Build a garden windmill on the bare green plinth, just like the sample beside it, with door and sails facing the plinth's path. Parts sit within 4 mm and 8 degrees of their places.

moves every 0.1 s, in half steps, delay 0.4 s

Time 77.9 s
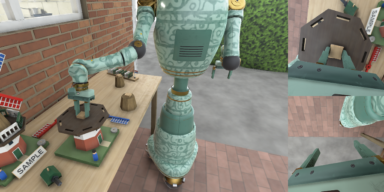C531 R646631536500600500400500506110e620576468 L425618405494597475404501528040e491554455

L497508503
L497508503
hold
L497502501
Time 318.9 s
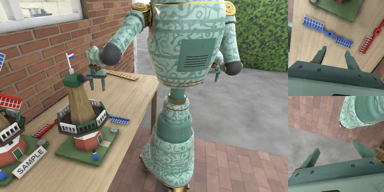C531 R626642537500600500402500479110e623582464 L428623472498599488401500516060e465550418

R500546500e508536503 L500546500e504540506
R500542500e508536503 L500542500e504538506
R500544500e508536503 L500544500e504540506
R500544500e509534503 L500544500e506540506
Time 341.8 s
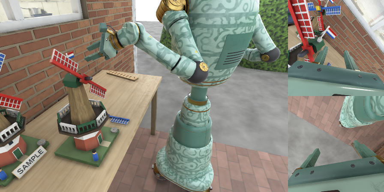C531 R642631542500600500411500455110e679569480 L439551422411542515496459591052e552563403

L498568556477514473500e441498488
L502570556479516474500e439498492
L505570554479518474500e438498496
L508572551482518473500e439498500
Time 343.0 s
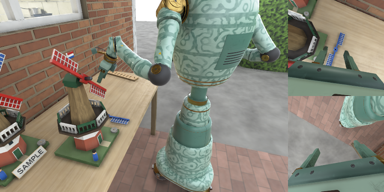C531 R642631542500600500411500455110e679569480 L441598457455589507520502598052e515564401

L526572542491522472500e458514538
L522572541492522472500e461514542
L521566537496520475500e469516542
L516552527496516480500e478512535
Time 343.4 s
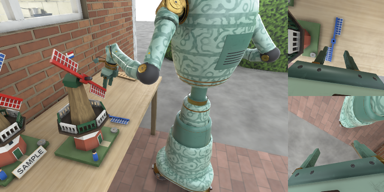C531 R642631542500600500411500455110e679569480 L446614466475597504536506593052e504565405

L511536516499512485500e487510525
L506518508
L501506503501502498500
hold
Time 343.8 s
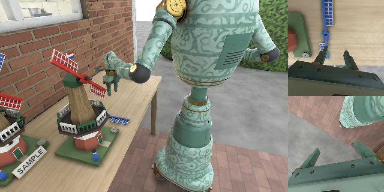C531 R642631542500600500411500455110e679569480 L451630474495600500551502586052e495568414

L500498500
hold
hold
L496504494503498505500
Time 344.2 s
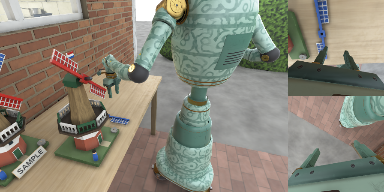C531 R642631542500600500411500455110e679569480 L451633475500600499554500584052e493570418

L491512490503494509500
L487520483507490517500
L480524477509486524503
L479526474510486527500
L477528473511484529503
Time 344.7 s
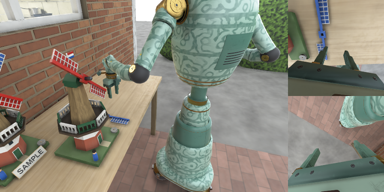C531 R642631542500600500411500455110e679569480 L451634475498600501554501584052e494570418

L475528473513484530500
L475526473514486528500
L477526473514486528500
L479524474513486525500
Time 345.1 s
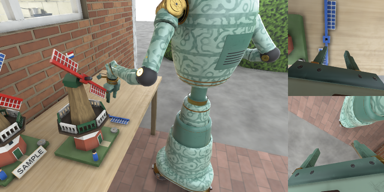C531 R642631542500600500411500455110e679569480 L447639470481598506545503589058e502572414

L484518480510490520500
L490512486508494515505
L496506492
L499500497501498503497
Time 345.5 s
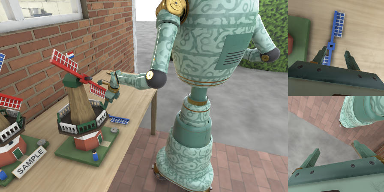C531 R642631542500600500411500455110e679569480 L441646464461591513534502594058e513573411

hold
hold
hold
hold
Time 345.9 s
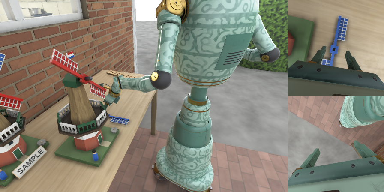C531 R642631542500600500411500455110e679569480 L440648462453587515530500595063e518574411

hold
hold
hold
L499500502
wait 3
L499518497e502508511
L497540497
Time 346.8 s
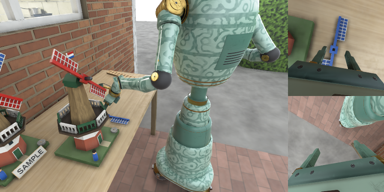C531 R642631542500600500411500455110e679569480 L439648462452587515530500595060e518574411

L494556498500498500500
L489560501
L489552502500498500500
L491538501
L497520501
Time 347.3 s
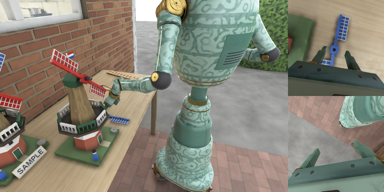C531 R642631542500600500411500455110e679569480 L439652462452587515530500595060e518576413

hold
hold
L500500500500500500460
L500500500500500500460
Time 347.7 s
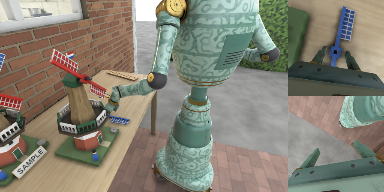C531 R642631542500600500411500455110e679569480 L437663462452587514529500596060e514579419

L500500500500500500460
L500500500500500500467
hold
hold
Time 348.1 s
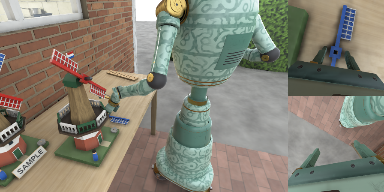C531 R642631542500600500411500455110e679569480 L437664462452587514529500596042e514579420

Le491494495
L498498499e469480479
Le451468471
Le442464472
Le440462478
Le438462483
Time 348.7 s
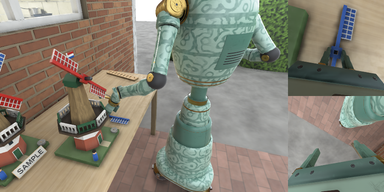C531 R642631542500600500411500455110e679569480 L437664462452587514529500596033e513578419

Le439462492
Le441462499
Le441464506
Le444466509
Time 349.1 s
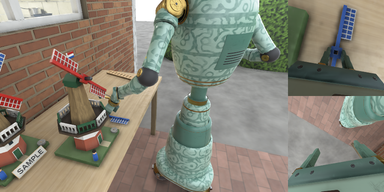C531 R642631542500600500411500455110e679569480 L437664462452587514528500596033e502571414

Le447468514
Le449468519
Le450470523
L502490501500500500500e461472514
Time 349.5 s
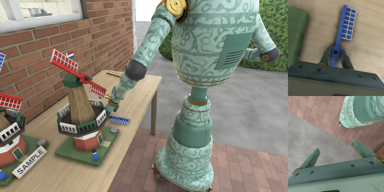C531 R642631542500600500411500455110e679569480 L437664462452587514529500596033e490563413

L506474502499502502500e478472497
L523456506501506509500e494472479
L550442508501510515500
L571434513501514522500
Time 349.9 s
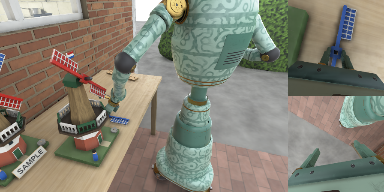C531 R642631542500600500411500455110e679569480 L437664462452587514529500596033e479557417

L579432516502516524500
L583432517502516524500
L584432520502514526500
L588434519501514528500e544516470
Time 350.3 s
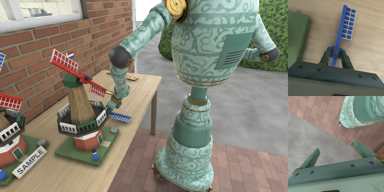C531 R642631542500600500411500455110e679569480 L443655463448584517533501594033e476550413

L588436519501514528500
L588440519502514526500
L591446518500512525500
L579466516501510523500
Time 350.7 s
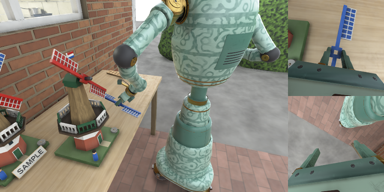C531 R642631542500600500411500455110e679569480 L461641467437573525543507590033e482548405

L555492512501508517500
R500500500 L531508508501506511500
hold
hold
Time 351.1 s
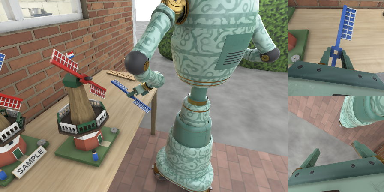C531 R642631542500600500411500455110e679569480 L480628471427560532550515585033e494553400

hold
hold
B496502504
B489506511
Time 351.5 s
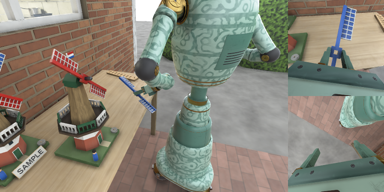C531 R642631542500600500411500455110e679569480 L488627472423553535552519583033e502559400

B481511518
B474514524
B469517529
B465519533
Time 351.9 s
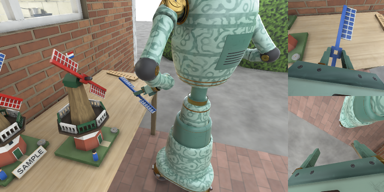C531 R642631542500600500411500454110e679569480 L488627471423554534551520584033e502558399

B461520536
B460521537
B461521536
B463520534
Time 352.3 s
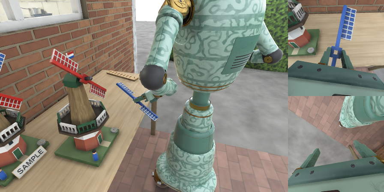C531 R636631532500600500415500448110e679569474 L488627449420553529544519588033e507558381

B468517531
B474514525
B480511518
B488506511
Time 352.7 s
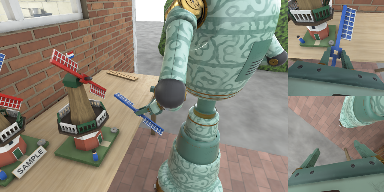C531 R630631518500600500421500439110e678569465 L492627419418553520535519592033e518558354

hold
hold
hold
hold
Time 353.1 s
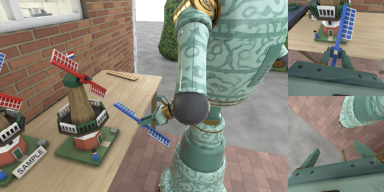C531 R627631509500600500425500433110e679569459 L496627401417553514528519594033e528558336

hold
hold
hold
L491490501499504504500
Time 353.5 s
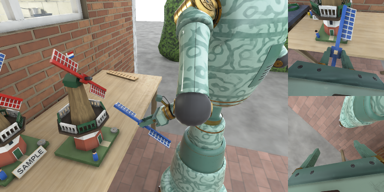C531 R627631509500600500426500433110e679569458 L496627400417553514528519594033e529558334

L479480499499508510500
L467470497496514518500
L456460498494518525500
L450454498495520528500
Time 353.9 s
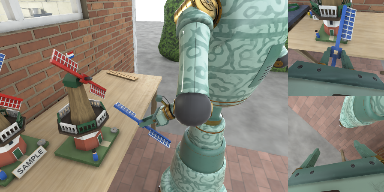C531 R627631509500600500426500433110e679569458 L496627400416553514528519594033e529558334

L448452497495520528500
L448452497494520530500
L450452498494518532500
L452452499494516532500
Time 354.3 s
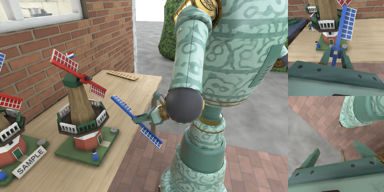C531 R627631509500600500426500433110e679569458 L488620400412541522535527590033e523555333

L453452497492516531500
L453452497494514532500
L454454497494512530500
L465464497494510523500
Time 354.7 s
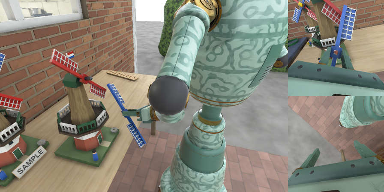C531 R627631509500600500426500433110e679569458 L477609400409523534541539582033e513547332

L477474499496506518500
L487486500
hold
hold
